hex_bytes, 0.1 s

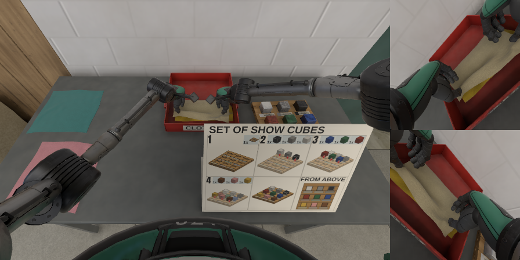R 114 576 519, 2 100 3, -26 -2 97, 22, tips 15 28 124, 21 65 125, 4 66 126, -13 65 122, -27 68 109. L -65 571 521, 0 100 3, -25 3 -97, 22, tips 15 -28 124, 21 -66 125, 4 -65 125, -13 -66 121, -28 -68 109. Base. Head 0 54. Camera 621, 0 82 58, 100 0 0

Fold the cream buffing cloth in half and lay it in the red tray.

7FC8067AE80280081CB4A8017C180D8008467FF80084180080183F8007FF83D8007F07FC7AE800800800B3E80183E8008007C18007FF7BD8018007BB7FA7FF7C1800800800800800800
